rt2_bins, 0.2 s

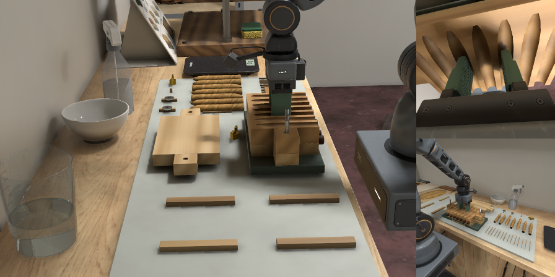R 359 -10 102, 0 0 -100, 0 -100 0, 45. Base. Camera 480 1206 557, 2 -92 -40, -100 -1 -3

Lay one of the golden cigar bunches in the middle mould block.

0 129 126 139 128 128 123 134 128 128 128
